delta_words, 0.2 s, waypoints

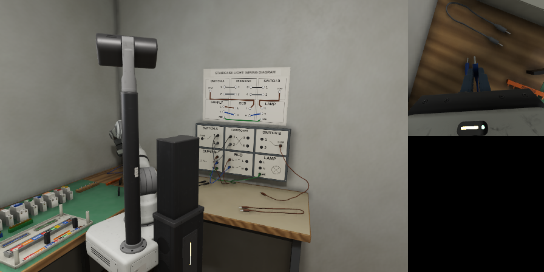R -510 470 1622, 36 93 7, 5 5 -100, 10. Base. Camera 556, 0 16 99, 100 -2 0

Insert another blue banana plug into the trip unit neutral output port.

R right 5 up 45 away 2 tipaway 2 ccw 8 close 10 B500500500
